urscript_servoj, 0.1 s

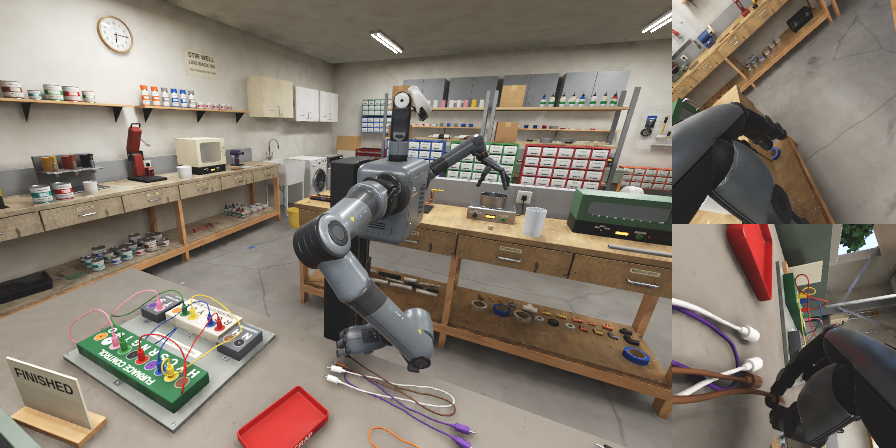R joints -11 89 -44 115 -100 104 -30, 59 -377 40, -62 30 -72, -63 -74 24, 0, tips 15 36 122, 25 60 124, 6 44 68, -13 40 60. L joints -30 64 65 106 86 -92 -12, 333 634 359, 0 0 -100, -100 0 0, 96, tips 17 13 122, 29 -106 123, 6 -107 125, -18 -107 121. Torso joints 757. Base. Camera 351 -993 634, -44 84 -32, 88 47 2
servoj([-0.1930, 1.5544, -0.7725, 2.0120, -1.7535, 1.8160, -0.5217]) # right
rq_move(255) # right
set_thumb([0.015, 0.036, 0.122]) # right
set_index([0.025, 0.060, 0.124]) # right
set_middle([0.006, 0.044, 0.068]) # right
set_ring([-0.013, 0.040, 0.060]) # right
servoj([-0.5246, 1.1248, 1.1401, 1.8557, 1.5056, -1.5984, -0.2169]) # left
rq_move(0) # left
set_thumb([0.017, 0.013, 0.122]) # left
set_index([0.029, -0.106, 0.123]) # left
set_middle([0.006, -0.107, 0.125]) # left
set_ring([-0.018, -0.107, 0.121]) # left
set_torso([0.757])
set_base([0.000, 0.000, 0.0000])

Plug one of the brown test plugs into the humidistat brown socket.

servoj([-0.3298, 1.8219, -0.7376, 2.0810, -1.6153, 1.6341, -0.4309]) # right
rq_move(254) # right
set_thumb([0.018, 0.041, 0.121]) # right
set_index([0.024, 0.052, 0.122]) # right
set_middle([0.006, 0.044, 0.065]) # right
set_ring([-0.013, 0.041, 0.057]) # right
servoj([-0.5248, 1.1238, 1.1401, 1.8564, 1.5054, -1.5980, -0.2171]) # left
set_base([0.000, 0.000, 0.0003])
